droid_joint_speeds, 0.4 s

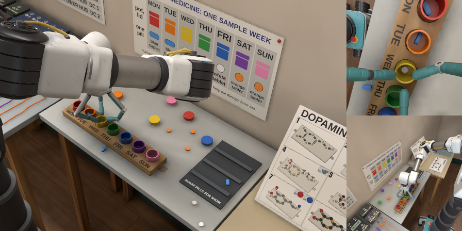R joints 63 32 -104 117 56 -78 112, 408 -34 828, 0 0 -100, 94 -33 0, 30, tips 0 -21 168, 18 11 167, -18 10 167. Torso joints 489. Base. Camera -352 -719 1805, 64 36 -68, 51 -86 2

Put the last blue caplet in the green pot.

[0.06, 0.54, -0.06, 0.18, -0.01, 0.18, -0.40, 0.83, 0.000, 0.000, 0.000, 0.000, 0.000, 0.000, 0.000, 0.000, 0.000, -0.001, 0.000, 0.000, 0.000]
